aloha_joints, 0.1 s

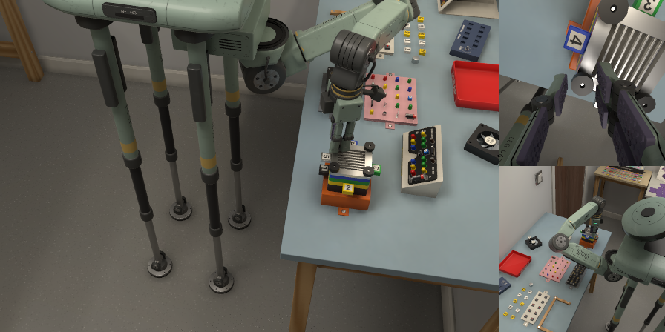R joints -24 113 57 121 52 103 -131, 449 -231 133, 0 0 -100, 38 -92 0, 31. Torso joints 548. Base. Camera 443 -1081 1025, -15 63 -77, 98 22 0
[-0.418, 1.974, 0.989, 2.115, 0.911, 1.803, -2.294, 0.26, 0.548, 0.000, 0.000, 0.000]

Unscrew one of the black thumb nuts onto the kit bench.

[-0.355, 1.884, 0.953, 2.118, 0.955, 1.887, -1.819, 0.31, 0.549, 0.000, 0.000, 0.000]
